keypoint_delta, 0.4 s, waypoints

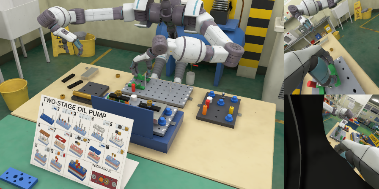R -444 722 1593, 5 99 14, 92 0 -39, 74, tips 22 11 154, 34 105 155, 9 105 155. L -6 805 1438, 0 100 1, 91 1 -41, 44, tips 22 -26 153, 34 -91 154, 9 -91 154. Base. Camera 877, 0 55 83, 100 1 0

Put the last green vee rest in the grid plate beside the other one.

R500500500495500502504500499t500500500i500500500m500500500 L500508500487500506514500494t501482496i499509498m500510497 B500500500
